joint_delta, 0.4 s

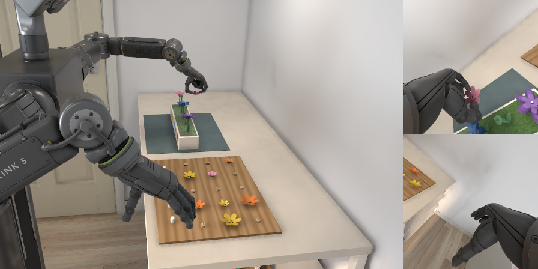R joints -63 72 91 126 88 -81 17, 360 -439 287, 0 0 -100, 100 0 0, 81, tips 13 -10 103, 18 89 104, 3 90 105, -11 90 102, -24 88 86. L joints 118 89 -118 105 72 -58 32, 489 471 187, 0 -1 -100, -98 -19 1, 16, tips 14 -19 91, 14 -58 92, 5 -37 56, -8 -34 50, -18 -34 45. Torso joints 722. Base. Camera 376 -924 661, 9 90 -42, 100 -8 4

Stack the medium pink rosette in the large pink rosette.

R500501500500499500500500 L494566546327654506166485t500497498i500504498m500500500r500500500l500500500 B500500500
